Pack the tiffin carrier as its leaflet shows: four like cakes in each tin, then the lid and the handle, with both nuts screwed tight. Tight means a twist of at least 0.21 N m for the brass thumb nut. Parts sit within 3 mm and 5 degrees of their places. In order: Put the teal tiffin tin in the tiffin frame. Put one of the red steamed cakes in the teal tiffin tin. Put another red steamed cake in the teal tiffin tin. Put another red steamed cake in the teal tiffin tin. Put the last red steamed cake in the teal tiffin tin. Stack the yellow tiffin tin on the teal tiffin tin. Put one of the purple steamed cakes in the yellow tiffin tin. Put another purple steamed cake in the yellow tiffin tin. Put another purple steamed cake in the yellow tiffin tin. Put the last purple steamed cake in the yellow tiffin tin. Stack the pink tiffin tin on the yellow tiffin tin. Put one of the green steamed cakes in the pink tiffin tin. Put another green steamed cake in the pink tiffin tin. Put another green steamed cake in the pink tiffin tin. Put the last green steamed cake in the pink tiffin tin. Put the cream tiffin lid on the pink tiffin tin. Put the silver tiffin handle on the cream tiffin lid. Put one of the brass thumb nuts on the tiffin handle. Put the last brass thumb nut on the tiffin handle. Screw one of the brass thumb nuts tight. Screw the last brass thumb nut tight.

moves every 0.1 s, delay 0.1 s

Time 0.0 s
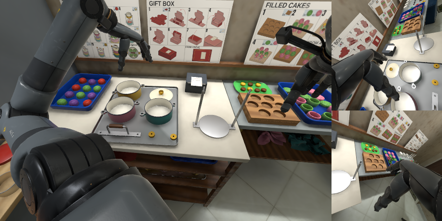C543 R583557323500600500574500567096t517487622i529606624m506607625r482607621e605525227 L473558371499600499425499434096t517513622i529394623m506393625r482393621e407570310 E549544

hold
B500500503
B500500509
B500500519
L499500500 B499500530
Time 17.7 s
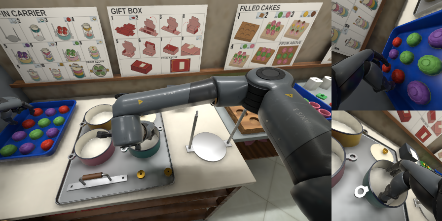C543 R477619330500600500521500598088t518499625i529603624m506604626r487540567e558549318 L339616358474595515467506406033t517487623i527421625m506456575r487459567e377571248 E493543

R500483500
R500468500
R500456500
R500451500t504456477
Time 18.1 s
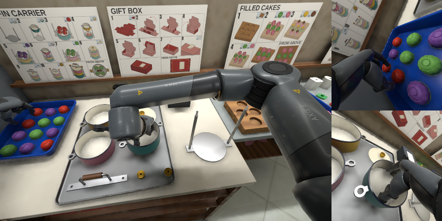C543 R477609330500600500521500598088t519499625i529603624m506604626r487540567e559545317 L339616358474595515467506406033t517487623i527421625m506456575r487459567e377571248 E493543

R500448500
R500446500
R500446500t503456477e502471493
R500445501e501463489
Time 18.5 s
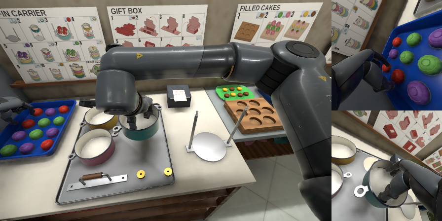C543 R477587329500600500521500598088t519499625i529603624m506604626r487540567e561535316 L339616358474595515467506406033t517487623i527421625m506456575r487459567e377570248 E493543

R500445500e501459486
R501445500e502463485
R506447502e506465483
R514452505500501500500t503456478e513473484
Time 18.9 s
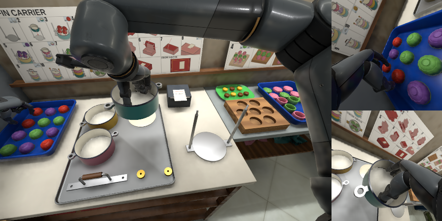C543 R478560330500600500521500598088t519499625i529603624m506604626r487540567e563514309 L339615358474595515467506406033t517487623i527421625m506456575r487459567e377570248 E493543

R530466509500504500500 L501499500
R545483512500507500500
R552494513500508500500
R553498510500508500500
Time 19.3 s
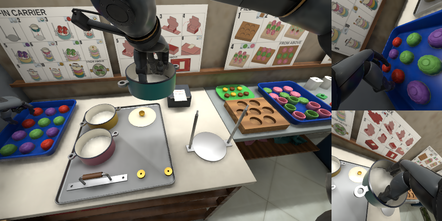C543 R492551334500600500528500596088t519499625i529603624m506604626r487540567e573511305 L339615358474595515467506406033t517487623i527421625m506456575r487459567e377570248 E493543

R553499504500508500500t502456478
R553499499500508499500
R553499494500507499500
R553500490500507499500
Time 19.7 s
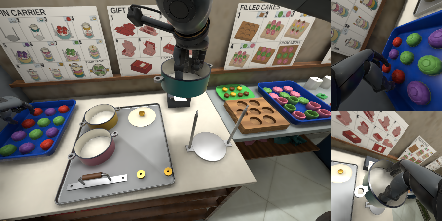C543 R515550336500600501539500592088t518499625i529603624m506604626r487540567e591514297 L339615358474595515467506406033t517487623i527421625m506456575r487459567e377570248 E493543

R553501486500508499500t503456477
R550505483499509500500
R539518485499511500500
R528533489500513499500t503457478
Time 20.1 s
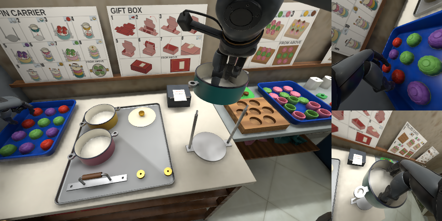C543 R538553330499600500550500587088t518498625i529603624m506603626r487540567e608518282 L339615358474595515467506406033t517487623i527421625m506456575r487459567e377570248 E493543

R514543495500513499500e505506496
R504544498499512499500
R500529499t503457478
R499513500500502500500
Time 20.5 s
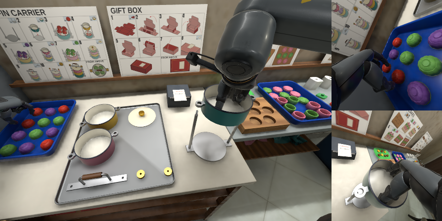C543 R543570328500600500565500576088t518499625i529604624m506603626r487540567e612521279 L339615358474595515467506406033t517487623i527421625m506456575r487459567e377570248 E493543

hold
hold
hold
R500499500
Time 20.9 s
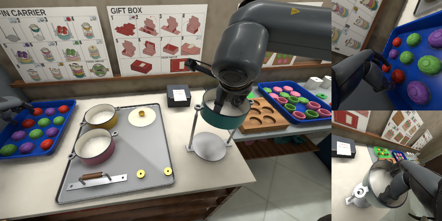C543 R543572328500600500565500576088t518498625i529604624m506603626r487540567e611522280 L339615358474595515467506406033t517487623i527421625m506456575r487459567e377570248 E493543

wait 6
Ri500502499
hold
hold
hold
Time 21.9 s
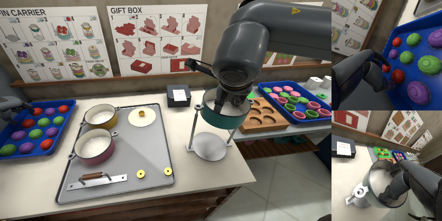C543 R543572328500600500565500576087t518498625i529602625m506603626r487540567e612522280 L339615358474595515467506406033t517487623i527421625m506456575r487459567e377570248 E493543

Rm500532485
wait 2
R501504501
R501509501
R501512501501500500500
R500512500
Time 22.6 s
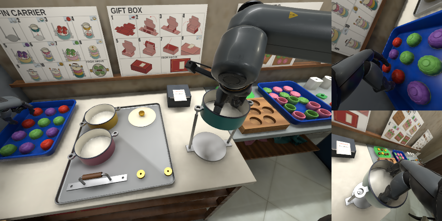C543 R544574328500600500565500576087t518498625i529602625m506603626r487540567e612523280 L339615358474595515467506406033t517487623i527421625m506456575r487459567e377570248 E493543

R500511499
R500509499
R500506500
R500504500m500533485
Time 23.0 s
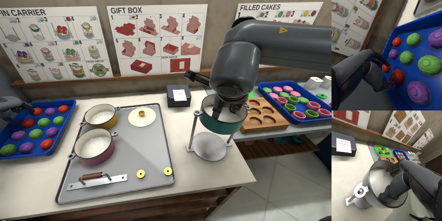C543 R544579328500600501565499576087t518498625i529602625m506603626r487540567e612524281 L339615358474595515467506406033t517487623i527421625m506456575r487459567e377570248 E493543

hold
hold
hold
hold
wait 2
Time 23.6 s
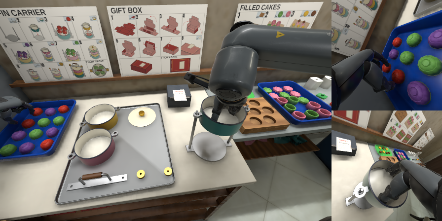C543 R544580328500600501565499576087t518498625i529602625m506603626r487540567e612524281 L339615358474595515467506406033t517487623i527421625m506456575r487459567e377570248 E493543

Rm500534485
R500500500
R500513500
R500529500
R500538500
R500540500m500533485
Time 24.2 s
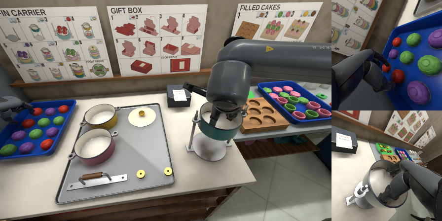C543 R544589329500600501565499576087t518498625i529602625m506603626r487540567e612526282 L339615358474595515467506406033t517487623i527421625m506456575r487459567e377570248 E493543

R500539499t504457477
R500539499e494510512
R500538499
R500537500
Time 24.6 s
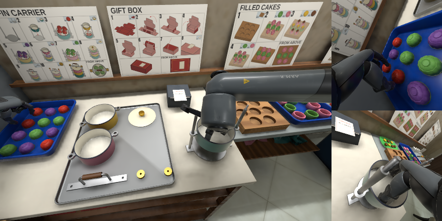C543 R543606329500600501565499576088t518498625i529602625m506603626r487540567e610531287 L339615358474595515467506406033t517487623i527421625m506456575r487459567e377570248 E493543

R500527500
R500514500
R500507499
R500506499
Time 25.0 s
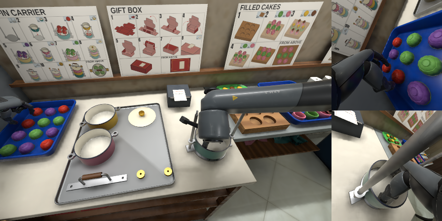C543 R543617329500600501565499576088t518498625i529602625m506603626r487540567e608536291 L339615358474595515467506406033t517487623i527421625m506456575r487459567e377570248 E493543

hold
hold
R500500500
Rt504457478
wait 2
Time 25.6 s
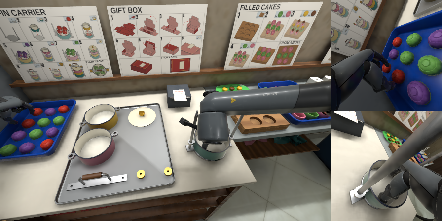C543 R543618329500600501565499576088t518499625i529602625m506603626r487540567e608537292 L339615358474595515467506406033t517487623i527421625m506456575r487459567e377570248 E493543

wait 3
Rt500489496i500497500m500506497
Rt499496498i500497500m500495498
Rt499497498i500497499m500493498
Rm500496500
Rm500497500
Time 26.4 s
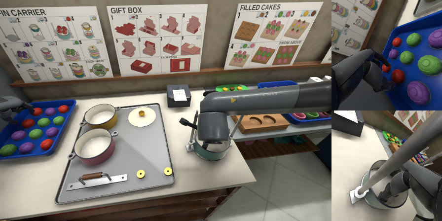C543 R543618329500600501565499576082t518498625i528597626m506598624r487540567e608537292 L339615358474595515467506406033t517487623i527421625m506456575r487459567e377570248 E493543

Rt499497499i500502499
Rt499509501i500494501m500493500r500500499
Rt500521501i499488502m500489500r500500497
hold
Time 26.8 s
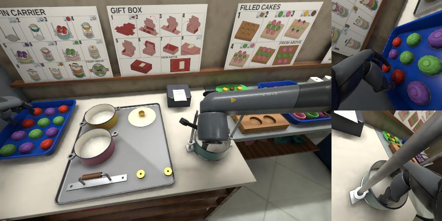C543 R543618329500600501565499576078t517500624i528596625m506593624r487540567e608537292 L339615358474595515467506406033t517487623i527421625m506456575r487459567e377570248 E493543

Rt500491498i500504499m500506500r500500501
hold
hold
hold
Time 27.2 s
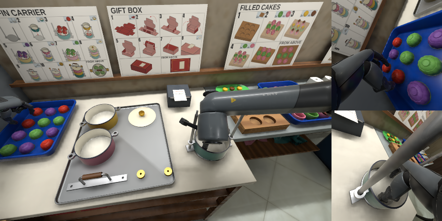C543 R543618329500600501565499576071t517505624i528593625m506592625r487540566e608537292 L339615358474595515467506406033t517487623i527421625m506456575r487459567e377570248 E493543

Rt500496500
R500494500 L500503499
R500475500t500496500 L499511498
R500457500 L499518497
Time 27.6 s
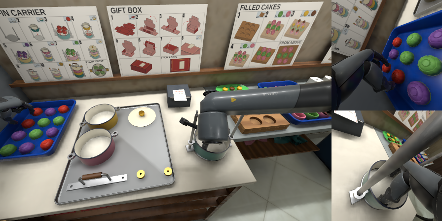C543 R543617329500600501565499576078t517500624i528595625m506595625r487540566e608536291 L339615358474595515467506406033t517487623i527421625m506456575r487459567e377570248 E493543

R499450500 L499518497
R499455500t500501500 L499514499
R500474500 L500508500
hold
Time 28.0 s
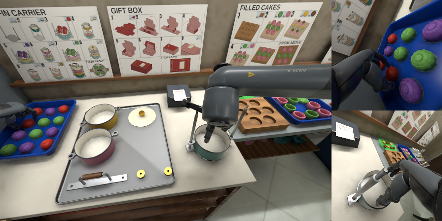C543 R543596329500600502565499576080t517498624i528595625m506595625r487540566e611529285 L338623357474596515467506406033t517487623i527421625m506456575r487459567e378574248 E493543

hold
hold
hold
hold
R500500500 L500499500
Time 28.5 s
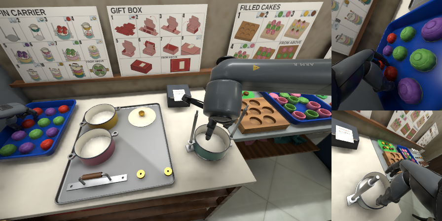C543 R543596329500600501565499576080t517499624i528595625m506595625r487540566e611529285 L338623357474595515467506406033t517487623i527421625m506456575r487459567e378574248 E493543

hold
L501499500
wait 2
R504482511500498500500i500498500m500499500 Lt500498500i500501500
R508467523500496500500t500502500 Lt500494500i500505500
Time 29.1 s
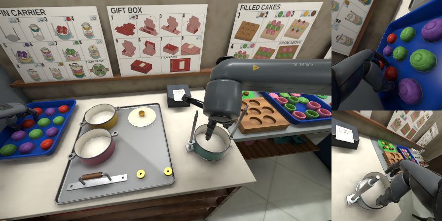C543 R544595329500600501565499576080t517499624i528595625m506595625r487540566e611529285 L339623357474595515467506406033t517487623i527421625m506456575r487459567e378573248 E493543

R513473535500493500500t500504500i500497500m500497500r500500498
R517489544500491500500t499500500i500499500m500499500r500500501 Lt500495500i500505500
R521497548500490500500t499500500r500500501 Lt500501500i500501500
R524500547500489500500t500499500 L500500501t500497500i500504500m500500498r500500499
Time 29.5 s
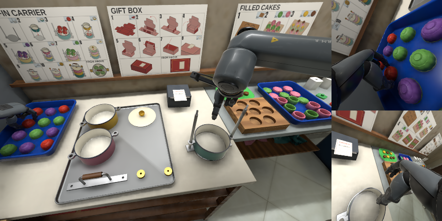C543 R549586346500600500556500583076t517500624i528593625m506593625r487540566e613527281 L338623357474595515467506406026t517483624i526425625m506456575r487459567e378574248 E493543

R528501545501489500500 Lm500500497r500500497
R531501543501489500500 Lt501494499i500504499m500500497
R535500540501489500500e503501495 Li500505499m500500497r500500497
R538501537501490500500 L501497500m500500497r500500497
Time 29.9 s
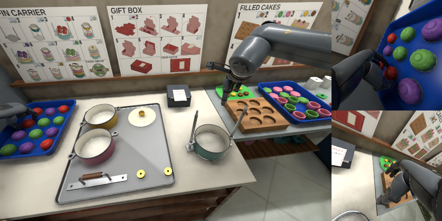C543 R561586365500600500541500591076t517500624i528593625m506593624r487540567e615529279 L338623357474595515467506406025t517482623i526426625m506456572r487459564e378573248 E493543

R541500534501490500500 L503482499t500495500m500500497
R543502530500490500500 L508467499m500500497r500500498
R539508525500491500500 L524465497
R533515521501493500500 L541471495500501500500
